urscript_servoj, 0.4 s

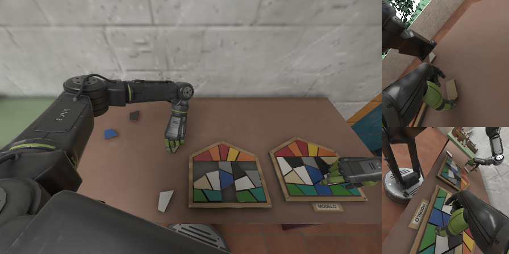R joints 60 71 -73 82 120 -80 -98, 402 -382 81, 0 0 -100, -18 98 0, 44, tips 15 6 125, 15 87 125, 6 44 74, -10 40 66, -21 39 59. L joints 76 33 -99 76 109 -97 -136, 414 202 41, 0 -1 -100, 100 3 0, 44, tips 15 -6 124, 15 -87 126, 6 -44 74, -10 -40 66, -22 -39 60. Torso joints 464. Base. Camera 95 22 606, 58 19 -79, 31 -95 0
servoj([1.0412, 1.2371, -1.2710, 1.4264, 2.0923, -1.3892, -1.7103]) # right
rq_move(137) # right
set_thumb([0.015, 0.006, 0.125]) # right
set_index([0.015, 0.087, 0.125]) # right
set_middle([0.006, 0.044, 0.074]) # right
set_ring([-0.010, 0.040, 0.066]) # right
set_little([-0.021, 0.039, 0.059]) # right
servoj([1.3328, 0.5759, -1.7326, 1.3294, 1.9055, -1.6982, -2.3726]) # left
rq_move(138) # left
set_thumb([0.015, -0.006, 0.124]) # left
set_index([0.015, -0.087, 0.126]) # left
set_middle([0.006, -0.044, 0.074]) # left
set_ring([-0.010, -0.040, 0.066]) # left
set_little([-0.022, -0.039, 0.060]) # left
set_torso([0.464])
set_base([0.000, 0.000, 0.0000])

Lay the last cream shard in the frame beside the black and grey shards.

servoj([1.0413, 1.2367, -1.2710, 1.4255, 2.0924, -1.3895, -1.7105]) # right
set_thumb([0.015, 0.007, 0.124]) # right
set_index([0.015, 0.088, 0.125]) # right
set_little([-0.021, 0.039, 0.058]) # right
servoj([1.3237, 0.5657, -1.7363, 1.3149, 1.8944, -1.6933, -2.3796]) # left
rq_move(137) # left
set_thumb([0.015, -0.007, 0.124]) # left
set_index([0.015, -0.088, 0.126]) # left
set_ring([-0.010, -0.041, 0.065]) # left
set_base([0.000, 0.000, -0.0001])
